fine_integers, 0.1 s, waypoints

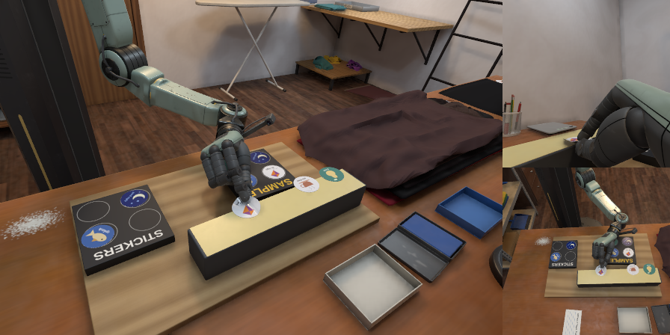R 459 -433 84, 31 -81 -50, -50 -59 63, 0, tips 19 49 148, 22 64 150, 8 52 86, -13 49 76. Base. Camera 430 -871 457, 7 81 -58, 100 -5 6
45883,-43269,8450,21314,-4125,6554,0,1889,4858,14817,2245,6415,15028,803,5230,8621,-1348,4860,7620,0,0,0

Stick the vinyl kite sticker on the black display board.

45904,-43212,8481,21261,-4136,6622,0,2077,5315,14687,2330,5782,14799,803,5231,8217,-1349,4862,7401,5,0,7
